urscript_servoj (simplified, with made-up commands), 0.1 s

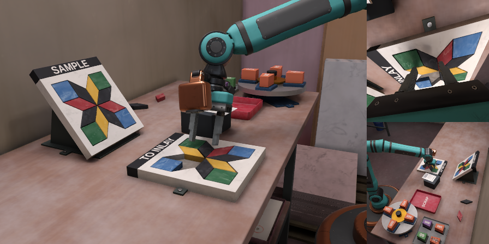R joints -48 1 109 20 60 -67, 432 515 50, -10 33 -94, -96 -28 1, 53. Camera -80 1077 367, 68 -65 -34, -70 -71 -3
servoj([-0.8410, 0.0245, 1.9069, 0.3515, 1.0482, -1.1692])
rq_move(131)

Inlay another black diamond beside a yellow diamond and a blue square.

servoj([-0.7926, 0.0509, 1.8432, 0.3421, 1.0608, -1.1200])
